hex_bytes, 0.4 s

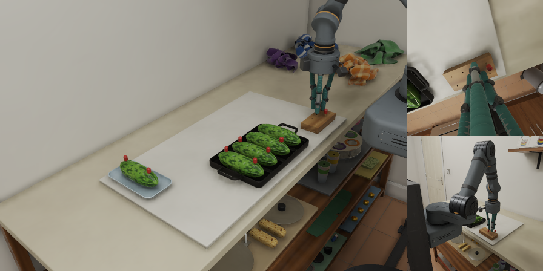R 358 605 1181, 0 100 1, 36 -1 93, 21. Base. Camera 671, -3 51 86, 100 6 0

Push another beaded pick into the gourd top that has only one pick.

80080080081C7F9802F04800800800
